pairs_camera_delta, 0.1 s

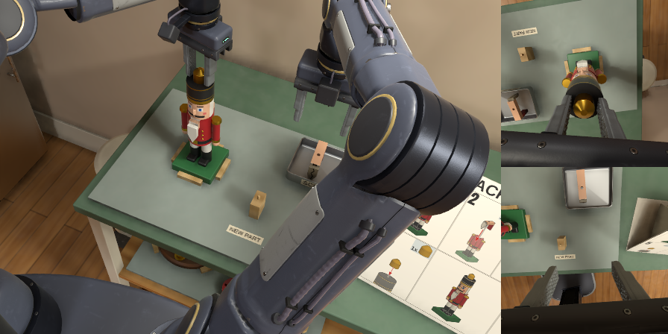R 122 -80 817, -8 61 79, 93 32 -16, 72. L -96 -178 911, -8 62 78, -81 -50 31, 34. Base. Camera 898, 8 -61 -79

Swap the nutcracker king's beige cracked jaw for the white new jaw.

R: position x=+0 y=+0 z=+0 rotation rx=+0.1 ry=+0.1 rz=+0.0 | L: position x=+0 y=+0 z=+0 rotation rx=+2.2 ry=-17.8 rz=-22.7 | base forward=+0 left=+0 turn_left=+0.0
